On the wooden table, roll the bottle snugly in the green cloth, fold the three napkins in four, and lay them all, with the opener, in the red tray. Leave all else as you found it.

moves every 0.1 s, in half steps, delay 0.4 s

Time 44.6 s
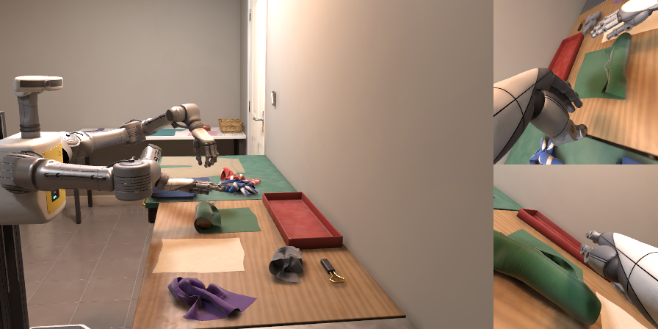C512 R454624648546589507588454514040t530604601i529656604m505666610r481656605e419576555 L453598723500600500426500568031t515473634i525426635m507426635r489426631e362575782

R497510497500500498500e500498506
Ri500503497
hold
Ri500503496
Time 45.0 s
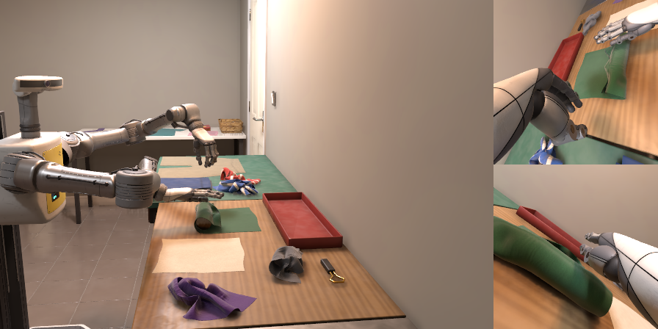C512 R454632649552585507584448512039t530604601i529653607m505666610r481656605e420582557 L453598723500600500426500568031t515473634i525426635m507426635r489426631e362575782

hold
Ri500500499
Ri500499501
R499500498
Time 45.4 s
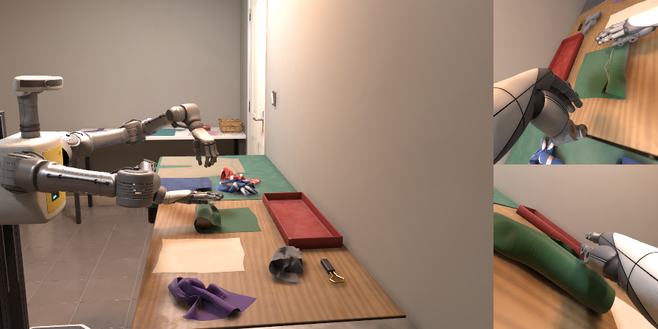C512 R454633648552585507584447512040t530604601i529655605m505666610r481656605e420581558 L453598723500600500426500568031t515473634i525426635m507426635r489426631e362575782

R499502498
R499502498
R499502498
hold
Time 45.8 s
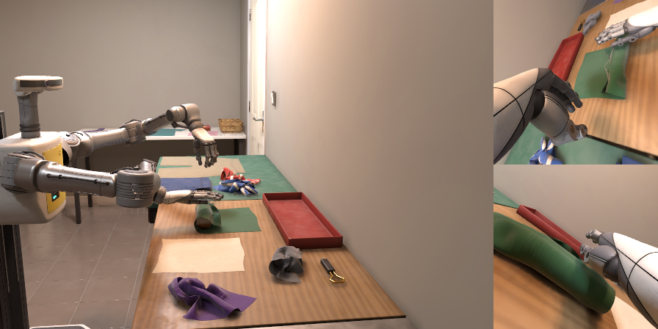C512 R454633648552585507584447512040t530604601i529655604m505666610r481656605e420581558 L453598723500600500426500568031t515473634i525426635m507426635r489426631e362575782

hold
R498498500
hold
hold
